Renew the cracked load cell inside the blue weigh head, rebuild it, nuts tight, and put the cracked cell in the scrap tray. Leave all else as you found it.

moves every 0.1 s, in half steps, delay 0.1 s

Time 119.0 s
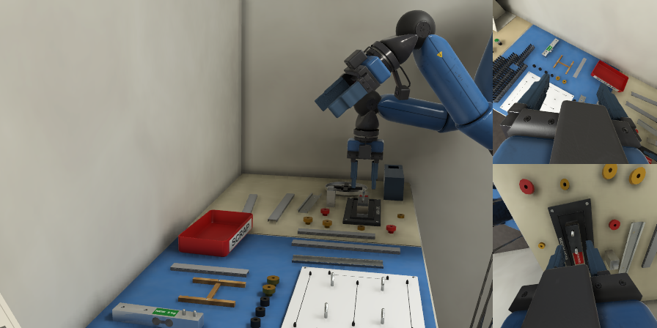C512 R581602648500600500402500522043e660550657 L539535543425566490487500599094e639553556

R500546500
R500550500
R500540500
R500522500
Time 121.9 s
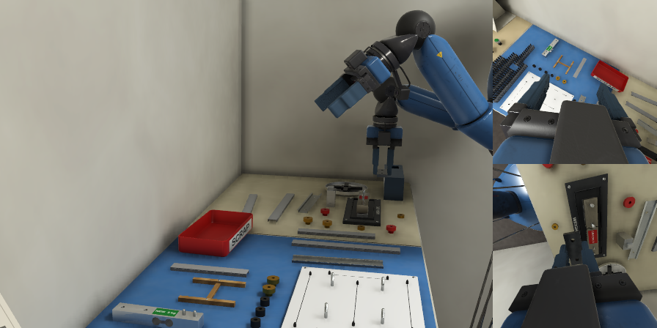C512 R598594657500600500402500522027e676553660 L539535543425566490487500599094e639553556

R568560534
R544580520
R523590511
R509576505
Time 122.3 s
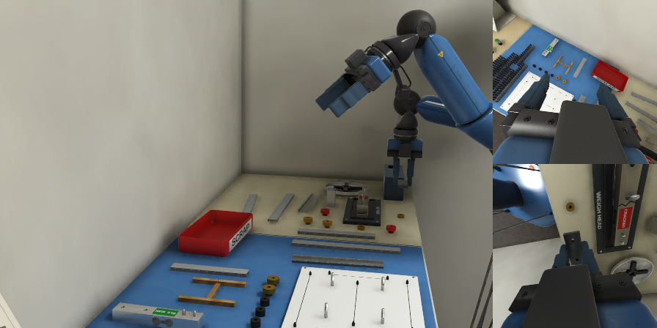C512 R613607664500600500402500522027e692553660 L539535543425566490487500599094e639553556

R502552500
R500524500
R500506500
hold
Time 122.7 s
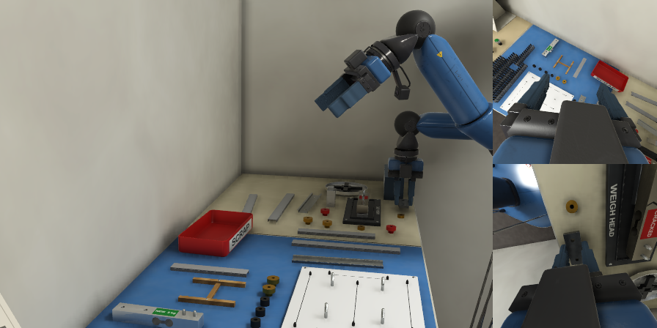C512 R614619665500600500402500522027e693553660 L539535543425566490487500599094e639553556

hold
hold
hold
R500508500
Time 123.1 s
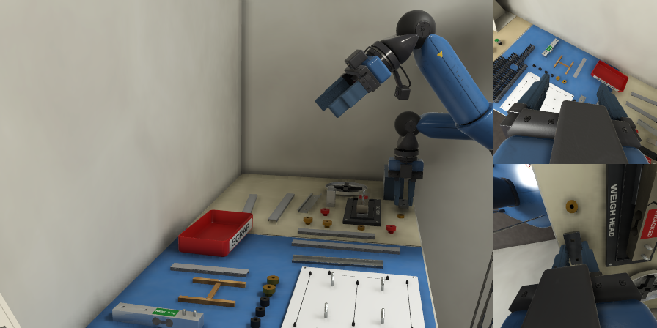C512 R614619665500600500402500522027e693553660 L539535543425566490487500599094e639553556

R500518500
R500520500
R500514500
hold
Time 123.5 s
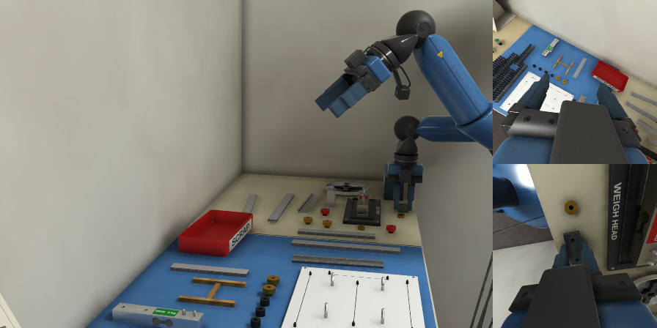C512 R614622665500600500402500522027e693553660 L539535543425566490487500599094e639553556

R500502500
hold
hold
R500500500500500500512
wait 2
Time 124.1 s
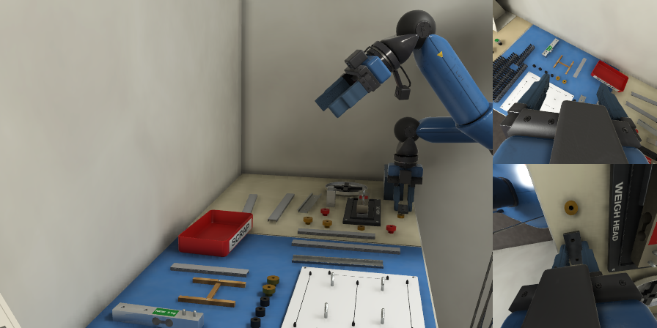C512 R614623665500600500402500522027e693553660 L539535543425566490487500599094e639553556

hold
hold
hold
R500490500
R500472500
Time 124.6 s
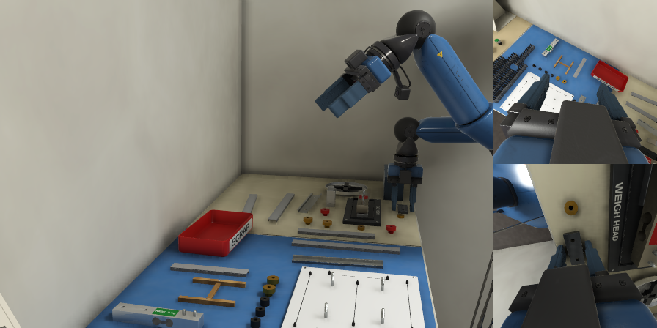C512 R614623665500600500402500522039e693553660 L539535543425566490487500599094e639553556

R498450500
R494430499
R480426495500500500507
R459436492
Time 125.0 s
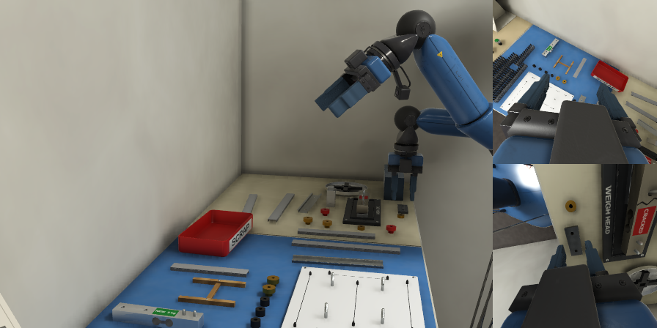C512 R613613665500600500402500522039e693553660 L539535543425566490487500599094e639553556

R437456489
R421476487
R413490483
R415496484
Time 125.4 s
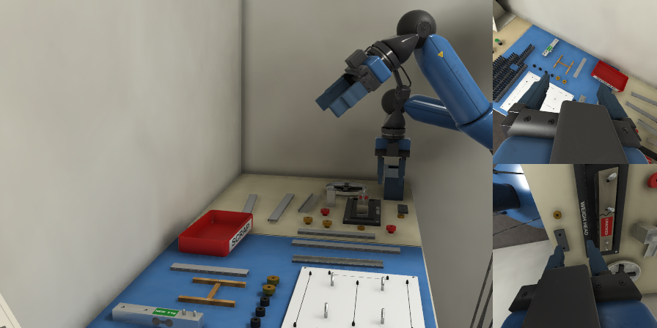C512 R603603663500600500402500522046e680553660 L539535543425566490487500599094e639553556

R429498488
R449500491
R471500494
hold
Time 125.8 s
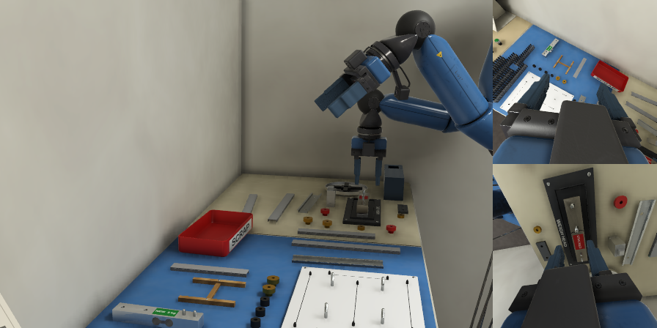C512 R585603660500600500402500522046e664551660 L538535543425566490487500599094e639553556

hold
hold
hold
hold
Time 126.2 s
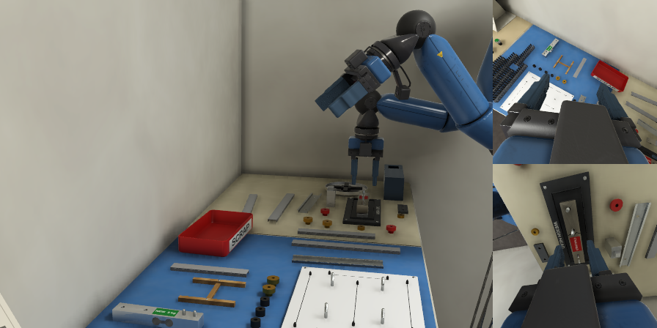C512 R584602659500600500402500522046e663551660 L539535543425566490487500599094e639553556

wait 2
R500516500498500500500
R500536500496502499500
R500550500496502501500
R498554500
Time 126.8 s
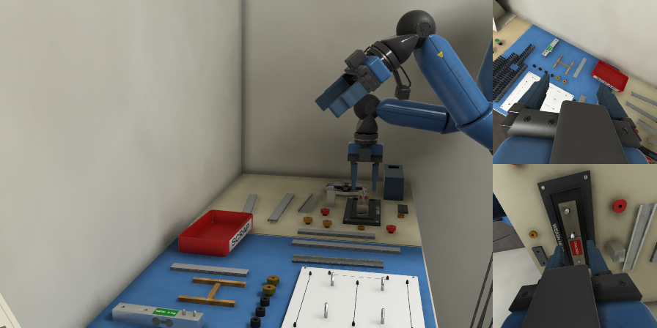C512 R584606659500600498403501522046e663551660 L539535543425566490487500599094e639553556

R500546500
R500532500
R500516500
R500504500
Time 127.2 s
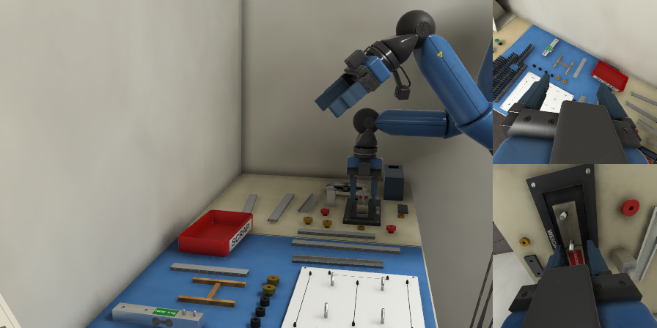C512 R583617659500600497403500523046e663551660 L539535543425566490487500599094e639553556

hold
R502498500500500500460
R500498500500500500460
R500500500500500500460
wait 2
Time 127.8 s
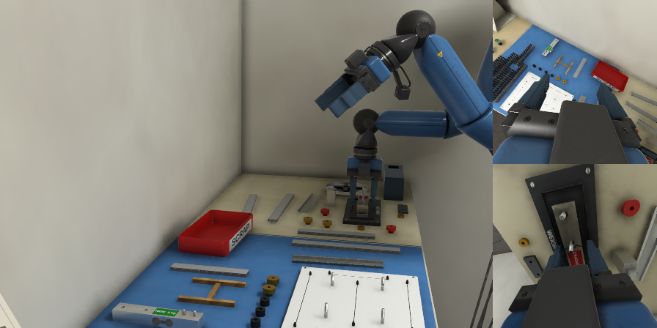C512 R583617660499600497403500523042e663551660 L539535543425566490487500599094e639553556

R500500500500500500465
hold
hold
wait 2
R500482500
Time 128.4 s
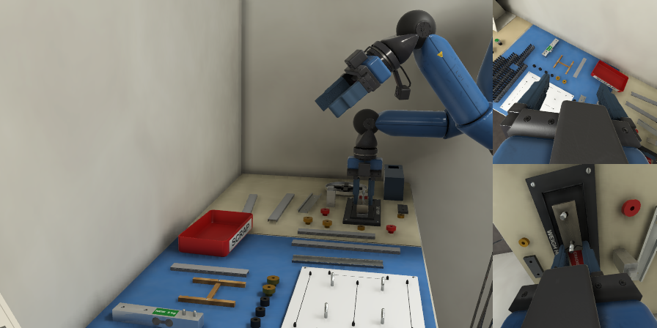C512 R583617659500600497403500522030e663551660 L539535543425566490487500599094e639553556

R500462500
R500454500
R500450500
R500450500
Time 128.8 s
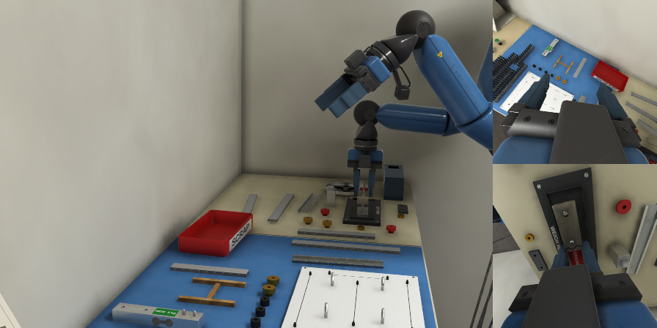C512 R583611659500600498403500522030e664551660 L539535543425566490487500599094e639553556

R498448500
R494440501
R487430508500502500500
R467428519500504500500
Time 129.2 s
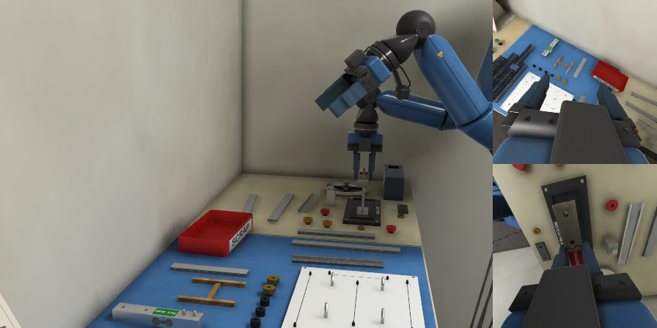C512 R583597660499600497403500523030e663551660 L539535543425566490487500599094e639553556

R447436533500506498500
R429458544502508498500
R418480551502510500500
R413492554502510500500
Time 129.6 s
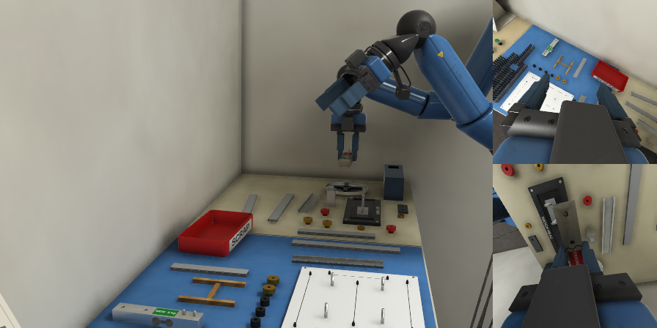C512 R572586666500600498404501527030e650546662 L539535543425566490487500599094e639553556

R413496554504510501500
R416498552504510501500
R422496547504510501500
R440496536502508500500
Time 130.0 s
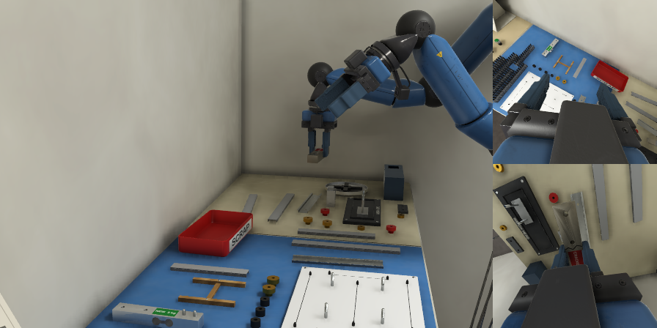C512 R551586679501600500406501535030e632536667 L539535543425566490487500599094e639553556

R458498524
R480498513502502502500
hold
hold
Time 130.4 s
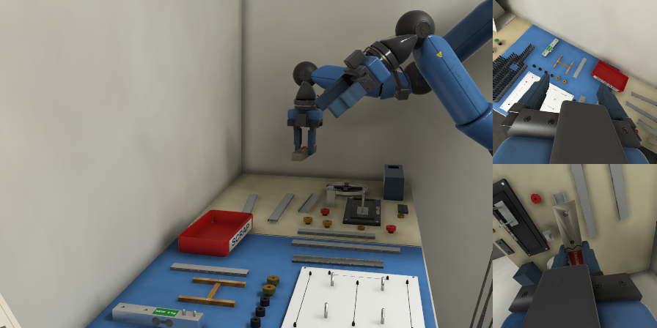C512 R543586684501600501408500538030e622527670 L538535543425566490487500599094e639553556

hold
R500498500
B501502501
B504510502
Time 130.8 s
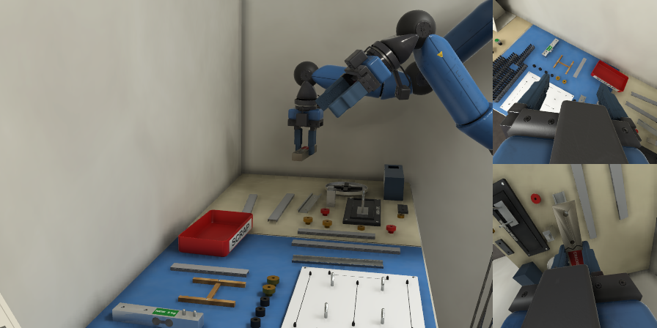C512 R543585684500600501408500538030e622528670 L539535543425566490487500599094e639553556

B508521504
B512531506
B516540508
B519548509
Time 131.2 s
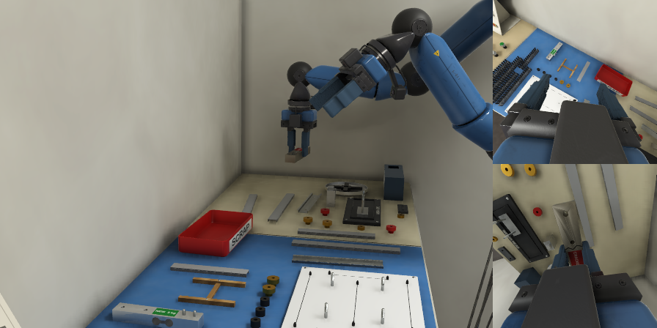C512 R536585675500600501407500537030e616528663 L534534534425566489486501599094e634553549

B521555510
B522558511
B523560512
B523560512
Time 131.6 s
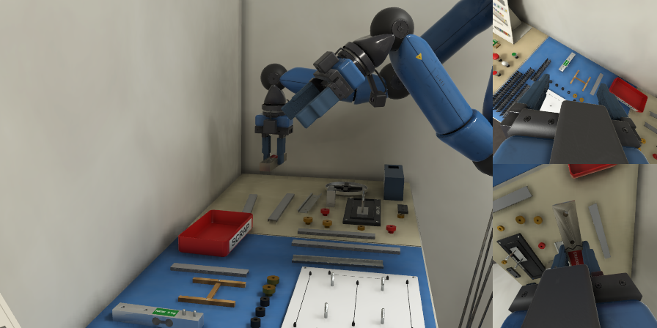C512 R516586648500600501406500534030e598528641 L518535508426566487483500598094e620553528

B523558511
B521554511
B519549510
B516543509
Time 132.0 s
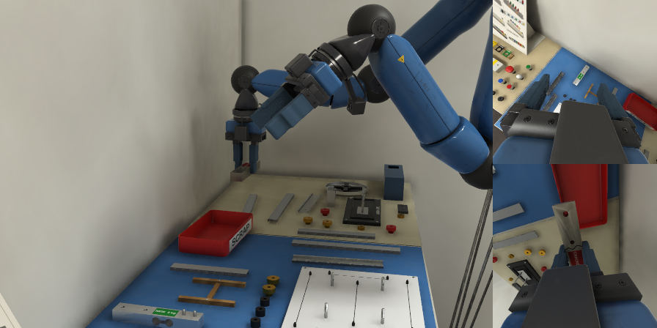C512 R497586621500600501405500530030e580528617 L504535480427566484479500598094e605553505

B513534507
B509524505
B506513502
hold
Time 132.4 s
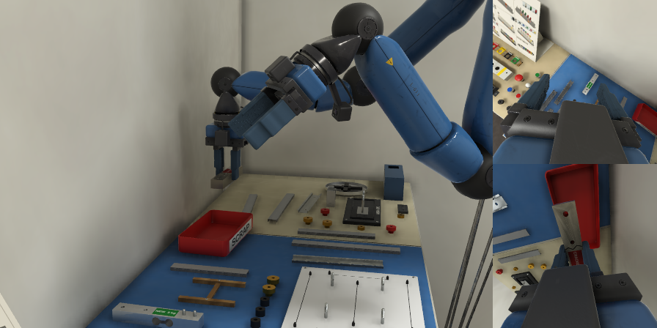C512 R488586606500600502404500528030e569528602 L497536465427566483477500597094e596553490

hold
R503498507498500500500
hold
hold
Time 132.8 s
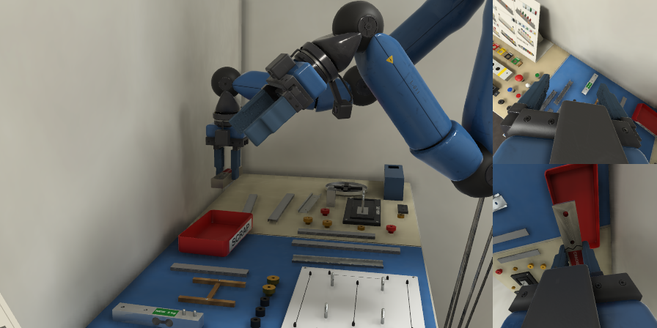C512 R488586607500600501404500529030e568527601 L498535467427566483477500597094e596553489

hold
R499500496 L499504496 B500500500
R502512500e500514500 L502512500e500514500
R503528505e500532500 L503526505e498530500
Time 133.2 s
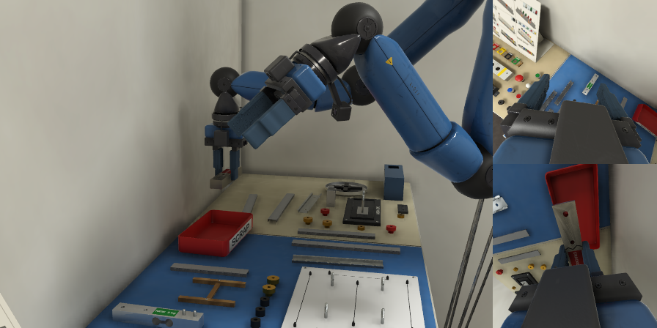C512 R488586606501600501404500529030e568527601 L497536466427566483477500597094e596553489

R503542505e500542500 L503540505e502542500
R500548502e500542500 L500550500e508544501
R498546498e500540500 L498550498e506542501
R499540496e500540500 L499544496e502540500
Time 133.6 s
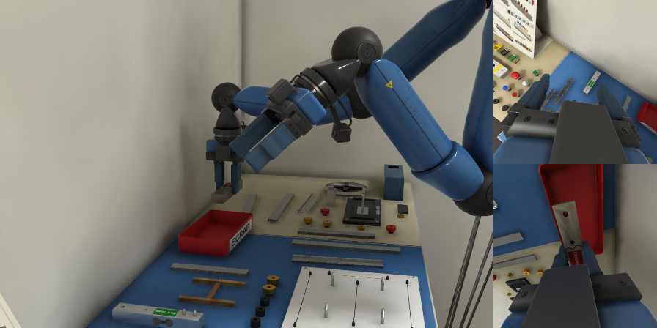C512 R488596607500600501404500529030e568535601 L498546467427566483477500597094e597561489

R500536498e500540500 L500540498e500540500
R502536500e500540500 L502536500e498540500
R502528502e500540500 L504526503e490538499
Re500528500 L502512502e488526498
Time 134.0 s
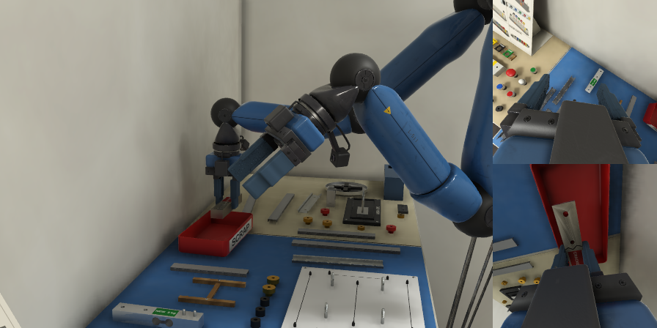C512 R488605607501600501404500529030e568544601 L498554466427566483477500597094e597570489

hold
hold
L502500498
hold
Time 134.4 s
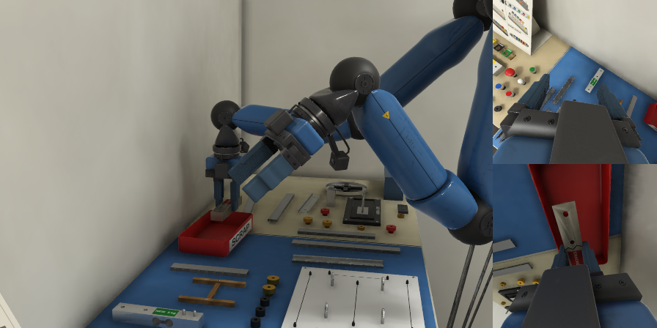C512 R488606607501600501404500529030e568548601 L497555466427566483477500597094e596573489

hold
hold
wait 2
R492508485
R484522471
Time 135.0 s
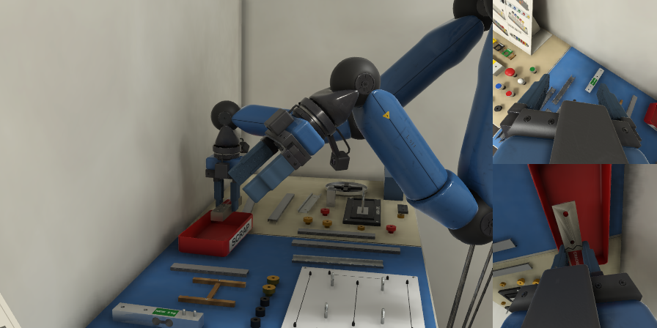C512 R488606607500600501404500529030e568548601 L497555466427566483477500597094e596573489

R482534469
R485544476
R492546487
R499542496500502502500
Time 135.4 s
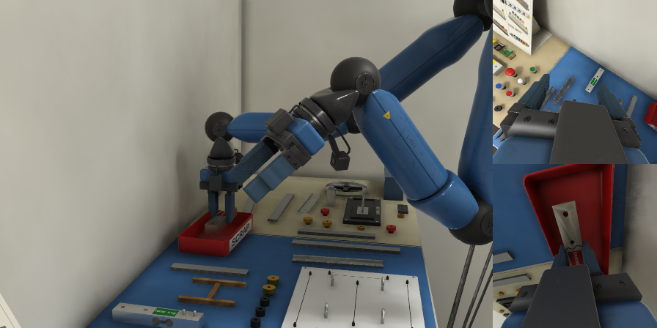C512 R484613601501600501404501529030e563543599 L497555466427566483477500597094e596573489

R502532500
R502518500
R500506500
hold
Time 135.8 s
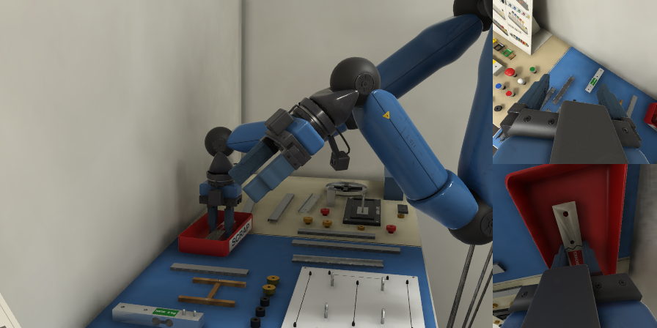C512 R484621601500600501404500529030e561541598 L498555466427566483477500597094e596573489

hold
hold
R500502500500500500511 L487516508497504495460
R500500500 L473536518495506491460
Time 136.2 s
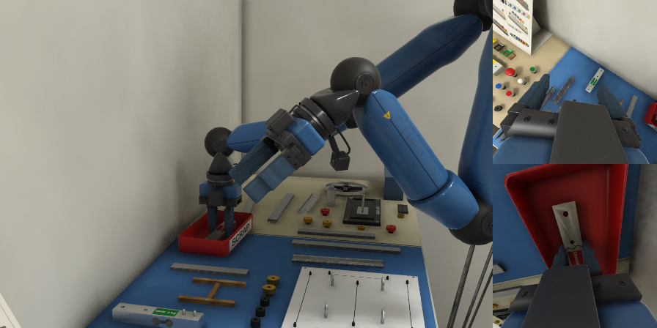C512 R484621600500600501404500529030e561541598 L497556466427566483478500597094e596573489

R500480500 L460554527492510489460
R500456502500500500540 L449564533490512484500
R504436503499504504540 L446572537491514478466
R507428505501510508540 L448572535494516475500
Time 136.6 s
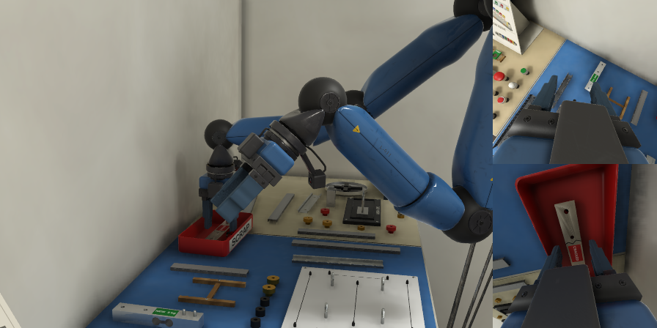C512 R484614601500600501404499530062e563542598 L487568473433573484486509599058e592572490

R516436514502520516500 L462556527495512477500
R525450522502530527500 L475538521498508484500
R533458525504536531500 L479530517500508488500
R538448530501542536500 L481530518498508486500
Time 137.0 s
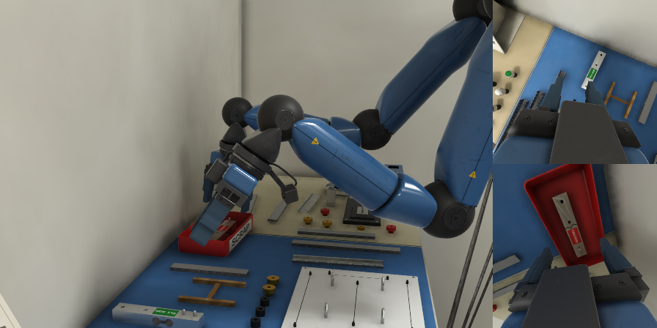C512 R488602604484599504412484546094e574554599 L479580478444582487496513599046e583570490

R543438537498550542500 L479534519499508482500
R549432541493556546500 L473542520501510476500
R552428544487560549500 L466550525502512470500
R554426544481558546500 L468548526502512472500
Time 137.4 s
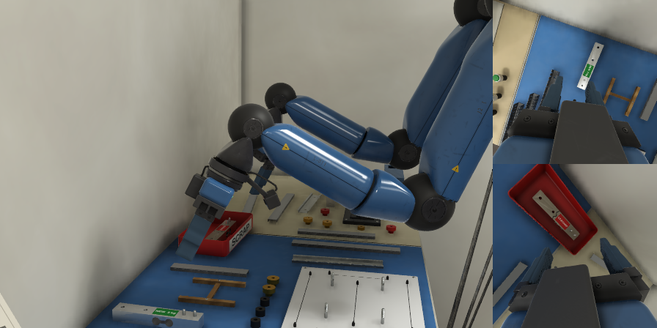C512 R498587612457589512445463575094e594566600 L474589483457590491505513599046e574567491

R557426543476556543500 L473540520501510476500
R558426543472554540500 L477538519502510474500
R560424543468550538500 L477538521504512470500
R558426543465548533500 L476538523506512471500
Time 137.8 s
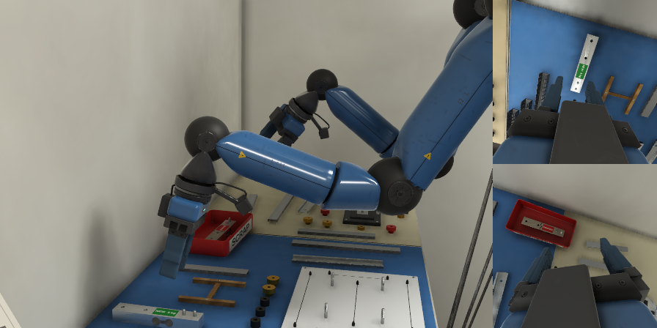C512 R511571621437575519492469595094e612572600 L467599488476597495516509598046e561561491

R555432540464544527500 L477538521504510470500
R546444533469536522500 L479534517504508474500
R535458525478526515500 L484524514505506480500
R520476515487516508500 L493514507504504488500
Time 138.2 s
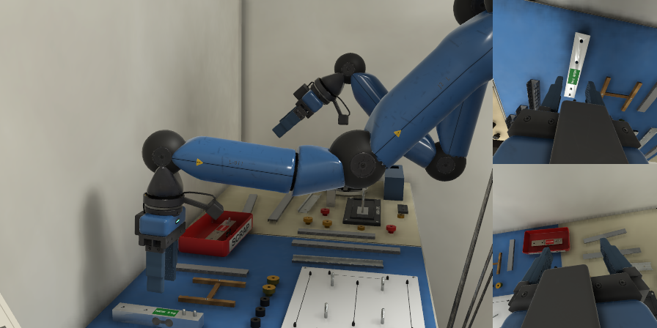C512 R522557629429567522525495597094e619573600 L463606492497600499524501597046e546549492

R509490505 L500504502501502496500
L502500500
hold
hold
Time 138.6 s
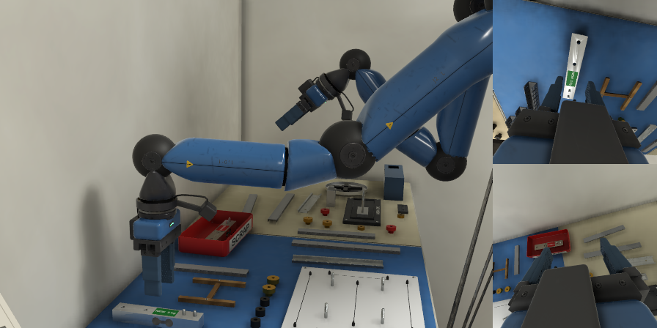C512 R524555631428566522530500595094e620573601 L462607493500600500526500597046e542545492

hold
hold
hold
L500502498
L498516498
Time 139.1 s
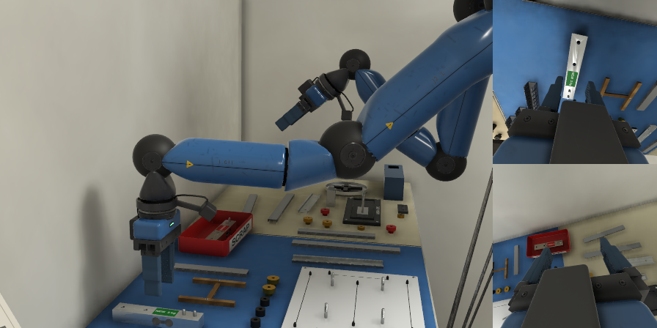C512 R524555631428566522530500595094e620573601 L462608493500600500526500597046e542545492

L497534495
L495548495500500502500
L497554495
L498546498
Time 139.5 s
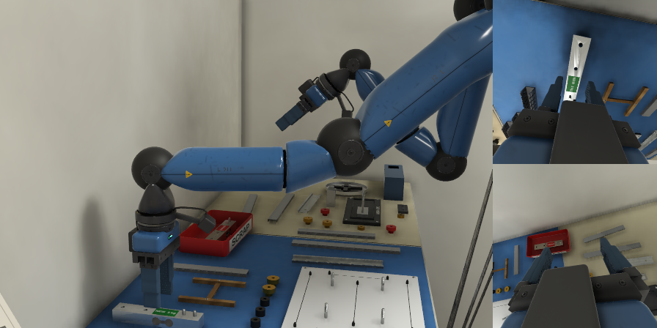C512 R524555631428566522530500595094e620573601 L461614492500600500526500597046e540544492

L500530500
L500514500
hold
hold
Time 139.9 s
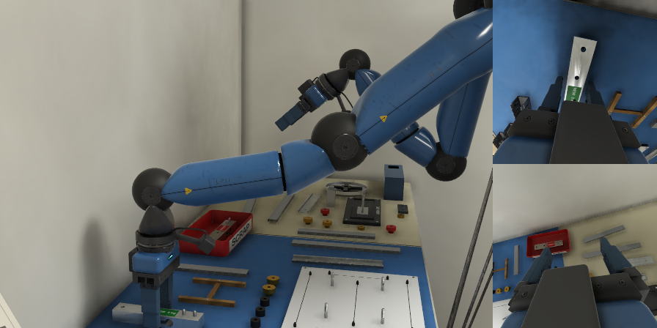C512 R524555631428566522530500595094e620573601 L461622491500600500526500597046e538542492

L500500500500500500460
L500500500500500500460
L500498500500500500460
hold
L502500500500500500465
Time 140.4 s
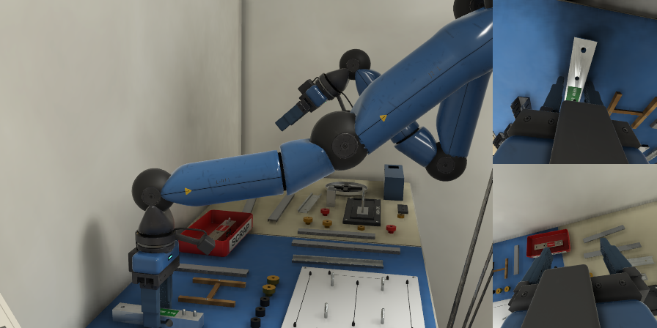C512 R524555631428566522530500595094e620573601 L461622491500600500526500597035e538542492

hold
hold
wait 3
R500496500 L500496500
R500484500e500484500 L500484500e498482500
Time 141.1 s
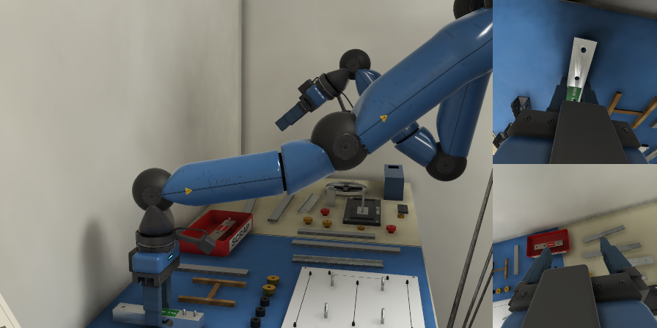C512 R524555631428566522530500595094e620573601 L461622491500600500526500597029e538542492

R500468500e502466500 L500466500e498464500
R502454500e500456500 L500450500e500456500
R504446499e493456503 L502442500e504462501
R502448500e493458503 L502446500e502462500
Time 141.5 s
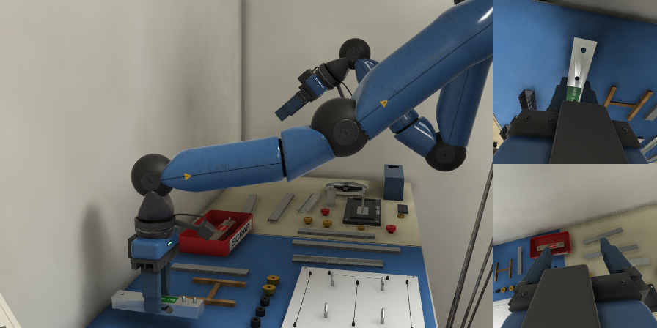C512 R524547631429566522530500595094e619567601 L461614491500600500526500597029e539536492

R500454500e496458501 L502452500e500460500
R500458500e500458500 L500458500e500458500
R500460500e502458500 L498458500e498456500
R500464500e506460499 L500462500e498456500
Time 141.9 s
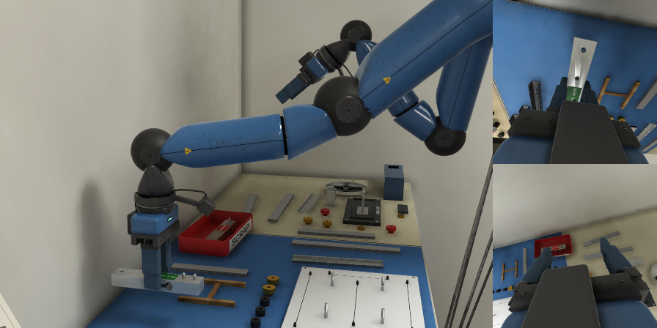C512 R524537631428566522530500595094e618557601 L461604491500600500526500597029e539527492

R502474500e513464496 L502472500e496456499
hold
R502498500 L500496500
hold
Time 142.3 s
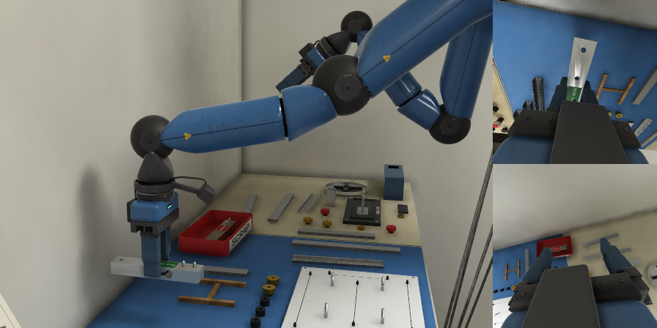C512 R524533631428566523530500595094e620550601 L461599491500600500526500597029e538519492

hold
hold
hold
B498496499
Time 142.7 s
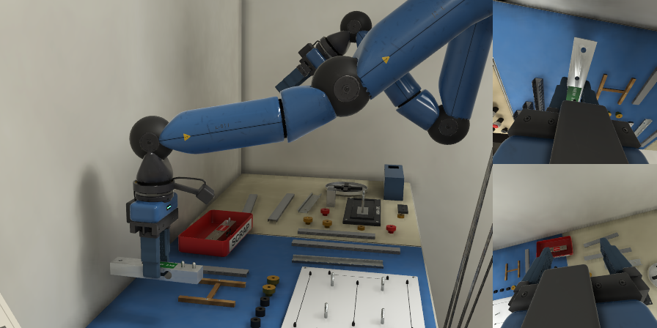C512 R523533631428566522530500595094e620550601 L461600491500600500526500597029e538519492

L502496500 B495489498
B492481496
B490474495
B487468494
